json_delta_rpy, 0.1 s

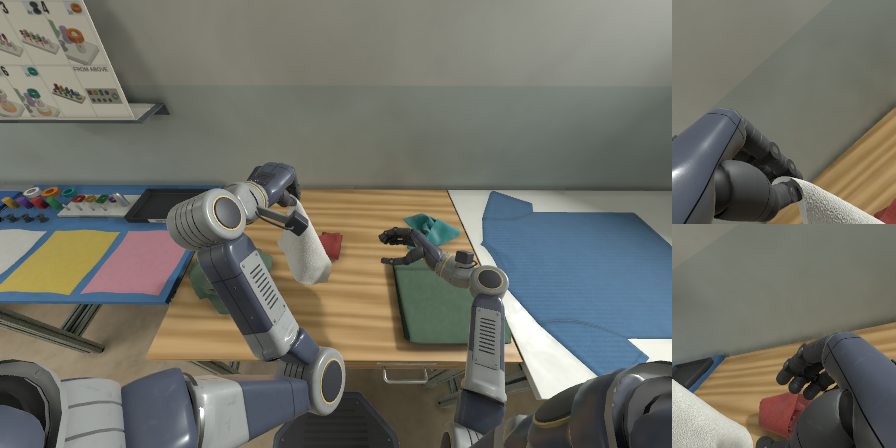R 475 -129 331, 10 91 -40, 99 -3 16, 50, tips 15 14 124, 21 79 126, 4 79 126, -13 80 122, -28 82 109. L 497 94 490, 44 -12 -89, -86 24 -46, 0, tips 16 -40 125, 22 -51 126, 3 -48 126, -13 -47 122, -28 -49 109. Base. Head 0 49. Camera 111 -1 846, 66 0 -75, 0 -100 0

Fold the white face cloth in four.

{"right": {"position": {"x": -1.6, "y": 2.6, "z": -4.5}, "rotation": {"roll": 2.6, "pitch": 1.3, "yaw": -1.0}}, "left": {"position": {"x": 0.5, "y": -0.9, "z": 1.0}, "rotation": {"roll": -0.4, "pitch": -0.3, "yaw": 0.0}}}
